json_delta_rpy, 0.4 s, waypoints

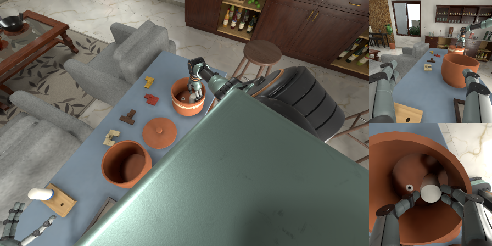R 474 -536 133, 0 0 -100, -98 19 0, 42, tips 0 -30 145, 12 28 146, -12 29 146. L 488 351 246, 45 -89 -9, -89 -45 2, 126, tips 0 75 145, 12 -74 147, -12 -74 147. Base. Camera 99 -48 915, 32 -34 -88, -73 -68 0

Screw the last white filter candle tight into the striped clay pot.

{"right": {"position": {"x": 2.8, "y": 8.0, "z": 50.9}, "rotation": {"roll": -0.1, "pitch": 0.0, "yaw": 8.2}, "grip": 0.42, "thumb": {"thumb_x": 0.0, "thumb_y": -5.0, "thumb_z": 0.0}, "index": {"index_x": 0.0, "index_y": 6.0, "index_z": 0.0}, "middle": {"middle_x": 0.0, "middle_y": 6.0, "middle_z": 0.0}}, "left": {"position": {"x": -0.8, "y": 0.9, "z": 0.0}, "rotation": {"roll": 0.0, "pitch": -0.1, "yaw": 0.0}}, "base": {"forward": 0.0, "left": 0.1, "turn_left": 0.0}}
